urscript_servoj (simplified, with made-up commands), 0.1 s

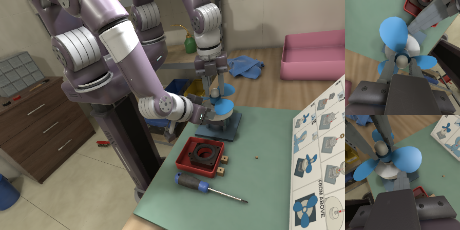R joints 14 7 83 75 86 49 -160, 403 -102 132, 30 71 -64, 92 -39 0, 0. L joints -32 25 32 90 0 32 -43, 397 -20 169, 0 0 -100, -97 -25 0, 37. Torso joints 801. Base. Camera 584 -545 497, -49 66 -57, 87 43 -24
right: servoj([0.2473, 0.1282, 1.4400, 1.3063, 1.4947, 0.8631, -2.7934])
right: rq_move(255)
left: servoj([-0.5579, 0.4445, 0.5592, 1.5780, -0.0048, 0.5562, -0.7536])
left: rq_move(155)
set_torso([0.801])
set_base([0.000, 0.000, 0.0000])

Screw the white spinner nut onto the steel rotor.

left: servoj([-0.5579, 0.4465, 0.5583, 1.5752, -0.0055, 0.5608, -0.2196])
set_base([0.000, 0.000, -0.0001])
